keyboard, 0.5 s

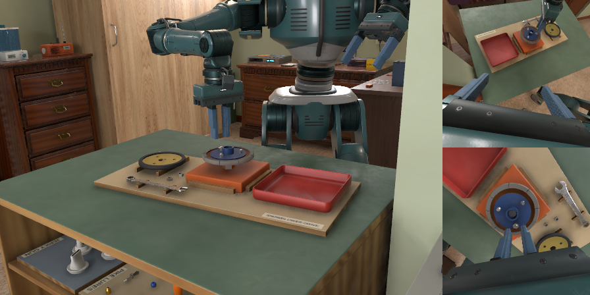R -13 278 1020, 0 100 0, -88 0 -48, 20. L 332 126 1067, -56 80 -22, -36 1 93, 110. Base. Camera 396, -1 30 96, 100 4 0

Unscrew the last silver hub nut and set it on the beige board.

R> d1 f17 x3
